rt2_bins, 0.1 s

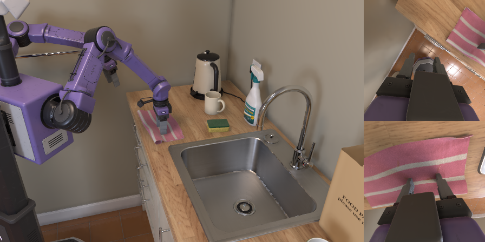R 491 -326 924, 1 0 -100, -70 -72 -1, 60. L 543 -26 1065, 24 -9 -97, -35 -94 0, 50. Camera -614 -1031 1751, 75 41 -52, 48 -88 0

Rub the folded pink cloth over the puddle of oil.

0 139 118 128 128 128 128 92 128 128 128 128 128 128 120
